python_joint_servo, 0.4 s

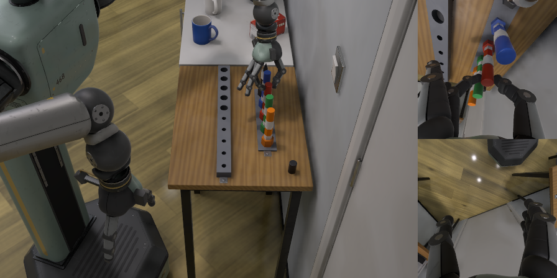R joints 139 57 -128 127 -79 22 64, 418 -300 304, 0 0 -100, 0 100 0, 126, tips 0 -75 145, 23 74 147, 0 74 147, -23 74 147. L joints 108 71 -124 96 -56 13 -26, 537 413 150, 18 -26 -95, 80 60 -1, 17, tips 0 19 144, 23 -89 140, 0 -16 146, -23 -79 145. Torso joints 737. Base. Camera 781 -765 1156, -25 64 -73, 94 35 -1
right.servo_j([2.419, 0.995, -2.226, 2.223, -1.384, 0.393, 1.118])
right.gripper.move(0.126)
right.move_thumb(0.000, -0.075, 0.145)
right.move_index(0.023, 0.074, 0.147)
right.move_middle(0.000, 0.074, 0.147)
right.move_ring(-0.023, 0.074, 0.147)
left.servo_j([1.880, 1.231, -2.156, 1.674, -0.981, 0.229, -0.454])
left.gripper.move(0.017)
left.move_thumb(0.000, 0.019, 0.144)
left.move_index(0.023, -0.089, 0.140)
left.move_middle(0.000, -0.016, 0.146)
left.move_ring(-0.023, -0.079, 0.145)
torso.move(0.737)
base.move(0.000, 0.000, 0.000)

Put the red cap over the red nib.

right.servo_j([2.420, 0.995, -2.226, 2.223, -1.384, 0.393, 1.118])
left.servo_j([1.882, 1.231, -2.156, 1.674, -0.986, 0.230, -0.453])
left.gripper.move(0.020)
left.move_thumb(0.000, 0.021, 0.144)
left.move_middle(0.000, -0.017, 0.146)
